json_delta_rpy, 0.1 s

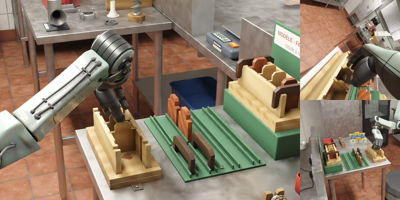R 537 267 100, 29 4 -96, -6 100 2, 30, tips 20 31 149, 28 80 150, 5 81 149, -16 81 145. Base. Camera 237 -780 694, 31 84 -45, 94 -35 0

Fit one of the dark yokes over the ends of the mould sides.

{"arm": {"position": {"x": 0.0, "y": 0.0, "z": 7.0}}}
